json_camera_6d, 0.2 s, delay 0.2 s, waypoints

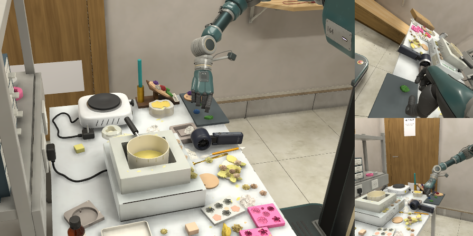R 102 -32 1573, -3 86 52, -1 52 -86, 20, tips 16 22 106, 17 71 107, 6 43 74, -10 40 66, -22 39 60. Base. Camera 831, 2 -85 -52
{"arm": {"position": [0.102, -0.032, 1.573], "rotation": [1.000, 0.028, 0.005, -0.010, 0.517, -0.856], "gripper": 0.020, "thumb": [0.016, 0.022, 0.106], "index": [0.017, 0.071, 0.107], "middle": [0.006, 0.043, 0.074], "ring": [-0.010, 0.040, 0.066], "little": [-0.022, 0.039, 0.060]}, "base": [0.000, 0.000, 0.000]}

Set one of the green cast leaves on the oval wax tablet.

{"arm": {"position": [0.112, -0.021, 1.573], "rotation": [0.999, -0.001, 0.049, 0.042, 0.517, -0.855], "gripper": 0.020, "thumb": [0.016, 0.022, 0.106], "index": [0.017, 0.071, 0.107], "middle": [0.006, 0.044, 0.073], "ring": [-0.010, 0.040, 0.066], "little": [-0.022, 0.039, 0.060]}, "base": [-0.001, 0.000, 0.000]}
